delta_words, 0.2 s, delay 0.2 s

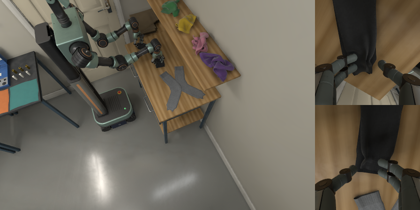R -75 1300 1073, 2 100 8, 91 -6 42, 41, tips 0 -30 145, 12 29 147, -12 29 147. L -260 1299 1303, 5 100 -5, -55 -2 -83, 41, tips 0 30 146, 12 -29 146, -12 -29 146. Base. Camera 2148, -6 90 44, 100 6 0

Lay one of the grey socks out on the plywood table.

R right 4 down 1 near 11 tipnear 2 ccw 8t500500500i500500500m500500500 L right 19 down 1 away 4 tipaway 1 cw 15 close 1t500500500i500500500m500500500 B500500500
